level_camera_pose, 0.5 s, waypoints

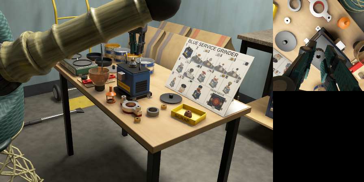R 10 351 1243, 1 100 -1, -88 1 47, 20. Base. Camera 611, 1 41 91, 100 -2 0
R503588561501600499412501547020 B500500500

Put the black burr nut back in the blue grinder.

R498587578500600500400500496017
